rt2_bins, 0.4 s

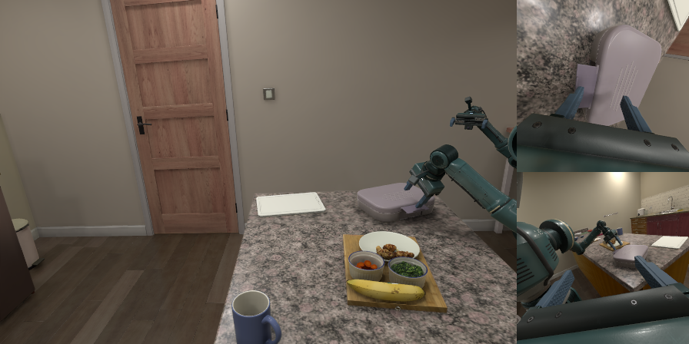R 383 -75 255, -27 96 -7, 96 27 1, 110. L 328 455 96, 50 -20 -84, 77 -33 54, 67. Base. Camera -220 1544 597, 76 -57 -32, -62 -78 -7

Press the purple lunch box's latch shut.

0 128 128 128 128 128 128 0 134 125 106 126 128 130 100 128 128 128
